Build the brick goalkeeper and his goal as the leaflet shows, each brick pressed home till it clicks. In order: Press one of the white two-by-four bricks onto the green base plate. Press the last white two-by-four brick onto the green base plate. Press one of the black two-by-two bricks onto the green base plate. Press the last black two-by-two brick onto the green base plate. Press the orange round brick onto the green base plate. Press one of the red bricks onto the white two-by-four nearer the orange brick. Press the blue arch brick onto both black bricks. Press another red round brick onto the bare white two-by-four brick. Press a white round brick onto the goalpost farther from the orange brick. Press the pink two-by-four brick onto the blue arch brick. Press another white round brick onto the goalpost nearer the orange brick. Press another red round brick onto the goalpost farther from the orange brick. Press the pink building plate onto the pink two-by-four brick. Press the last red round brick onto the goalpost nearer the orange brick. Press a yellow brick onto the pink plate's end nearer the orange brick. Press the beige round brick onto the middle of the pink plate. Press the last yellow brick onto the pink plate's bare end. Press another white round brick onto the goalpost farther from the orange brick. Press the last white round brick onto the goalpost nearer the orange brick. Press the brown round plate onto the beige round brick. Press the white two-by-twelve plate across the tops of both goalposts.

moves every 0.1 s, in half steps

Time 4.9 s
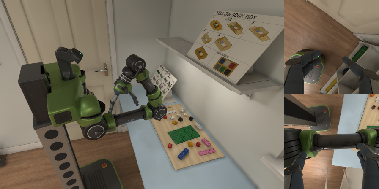C533 R481621407500600500587500550126t500425646i512574647m488574647e527645431 L373747576500600500573500568054t500536645i512465646m488465646e385732492

R499450498e500450500 L499448498e500448500
R499448498e500450500 L499446498e500448500
R499450498e500452500 L498448500e500448500
R499448498e500448500 L500446500e500448500
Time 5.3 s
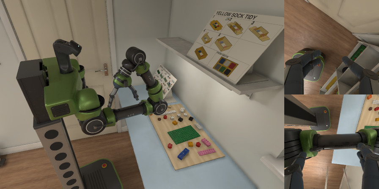C533 R481613407500600500587500550126t500425646i512574647m488574647e527635431 L372739576500600500573500568054t500536645i512465646m488465646e385723492

R499450498e500452500 L500448500e500448500
R499448498e500450500 L499448498e500448500
R499450498e500452500 L499450498e500448498
R499448498e500450500 L499448498e500448500
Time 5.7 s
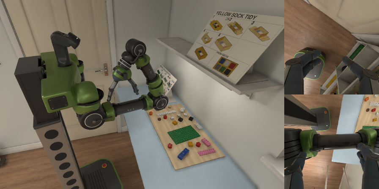C533 R481604407500600500587500550126t500425646i512574647m488574647e527626431 L373730576500600500573500568054t500536645i512465646m488465646e385714492

R499448498e500450500 L499446498e500448500
R499446498e500448500 L499446498e500448500
R499448498e500450500 L498448500e500448500
R499448498e500448500 L500446500e500448500
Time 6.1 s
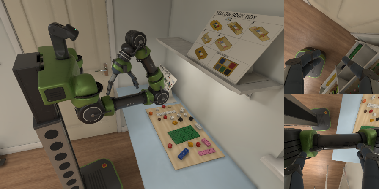C533 R481594407500600500587500550126t500425646i512574647m488574647e527617431 L372721576500600500573500568054t500536645i512465646m488465646e385704492

R499448498e500450500 L500446498e500448500
R499448498e500450500 L500448498e500448500
R499448498e500450500 L499450498e500448500
R499448498e500450500 L499448498e500448500
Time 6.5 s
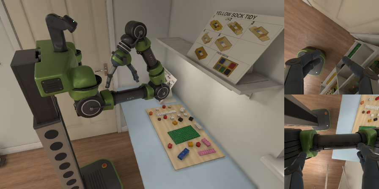C533 R481585407500600500587500550126t500425646i512574647m488574647e527608431 L373712576500600500573500568054t500536645i512465646m488465646e385695492

R499450498e500452500 L499448498e500448500
R497456497e500458500 L499454498e501448496
R497466497e498468500 L498466500e501454494
R499478498 L498478500e501468496
